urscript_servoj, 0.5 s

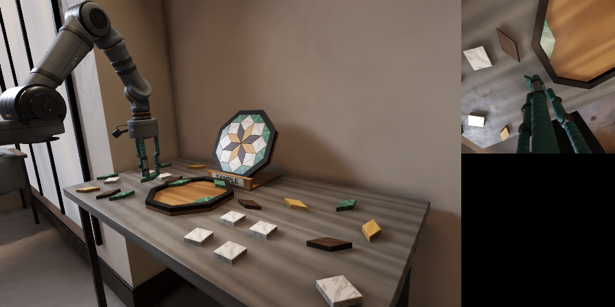R joints 25 -39 31 120 -8 32 -11, 516 17 69, 1 1 -100, 29 -96 -1, 41. Torso joints 768. Base. Camera 76 -834 317, 70 68 -21, 69 -72 -6
servoj([0.4290, -0.6806, 0.5478, 2.0991, -0.1321, 0.5625, -0.1958])
rq_move(173)
set_torso([0.768])
set_base([0.000, 0.000, 0.0000])

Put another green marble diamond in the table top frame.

servoj([0.5661, -0.6569, 0.5650, 2.1180, -0.1412, 0.5147, -0.5180])
rq_move(178)
set_base([0.000, 0.000, 0.0001])
